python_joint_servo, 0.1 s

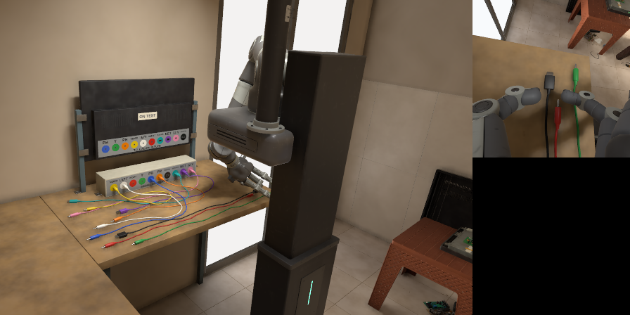R joints 42 79 21 113 83 -79 99, 390 -301 34, -7 -68 -73, -99 -6 15, 30, tips 0 -28 158, 30 125 157, 0 25 160, -30 125 157. Torso joints 982. Base. Camera -623 775 675, 69 -65 -33, -66 -74 8
arm.servo_j([0.731, 1.380, 0.367, 1.981, 1.448, -1.372, 1.726])
arm.gripper.move(0.030)
arm.move_thumb(0.000, -0.028, 0.158)
arm.move_index(0.030, 0.125, 0.157)
arm.move_middle(0.000, 0.025, 0.160)
arm.move_ring(-0.030, 0.125, 0.157)
torso.move(0.982)
base.move(0.000, 0.000, 0.000)

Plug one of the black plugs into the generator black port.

arm.servo_j([0.742, 1.414, 0.360, 1.924, 1.455, -1.355, 1.708])
arm.gripper.move(0.029)
arm.move_middle(0.000, 0.026, 0.160)
arm.move_ring(-0.030, 0.125, 0.156)
